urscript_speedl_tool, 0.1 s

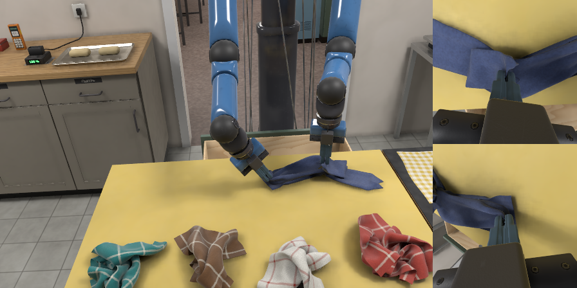R 96 711 920, 51 85 16, -77 53 -35, 3. L 276 687 954, 1 100 0, -96 0 27, 3. Base. Camera 1547, -4 54 84, 100 7 0

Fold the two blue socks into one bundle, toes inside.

speedl(in_tool([0.000, 0.000, 0.000, 0.00, 0.00, 0.00]), a=5) # right
rq_move(255) # right
speedl(in_tool([0.002, 0.055, 0.071, 0.01, -0.01, -0.09]), a=5) # left
rq_move(255) # left
set_base([0.000, 0.000, 0.00])
